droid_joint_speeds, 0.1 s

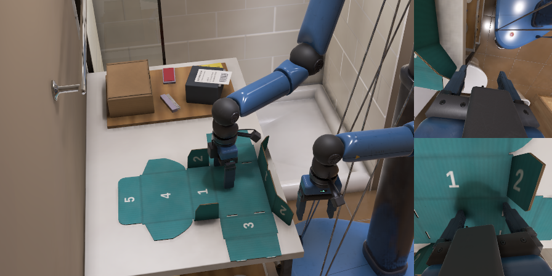R joints -24 14 79 -1 -91 24, 488 -38 865, 4 0 -100, -1 -100 0, 88. L joints -2 -21 118 1 -93 -98, 311 203 882, 5 -2 -100, -98 18 -6, 72. Torso joints 792. Base. Camera 867 1162 2057, -20 -74 -64, -96 29 -3

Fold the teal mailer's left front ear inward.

[0.00, 0.00, 0.00, 0.00, 0.00, 0.00, 0.06, 0.03, 0.01, -0.01, 0.00, 0.00, -0.03, 0.23, 0.000, 0.000, 0.000, 0.00]
